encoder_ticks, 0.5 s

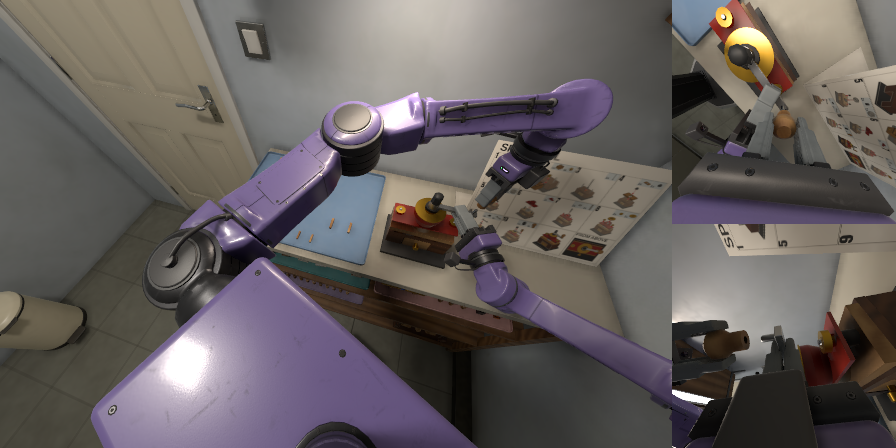R joints 90 37 56 106 132 -45 -111, 573 13 179, 67 74 0, 0 0 -100, 7. L joints 100 1 88 51 -42 -117 -22, 590 -18 252, 0 0 -100, 93 -37 0, 31. Torso joints 811. Base. Head 40 58. Camera 103 44 662, 41 34 -85, 64 -77 0
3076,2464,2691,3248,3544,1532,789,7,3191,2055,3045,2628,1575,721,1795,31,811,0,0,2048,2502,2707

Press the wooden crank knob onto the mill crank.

3074,2463,2692,3248,3544,1531,790,0,3182,2065,3038,2646,1563,740,1791,21,811,0,0,2048,2502,2707
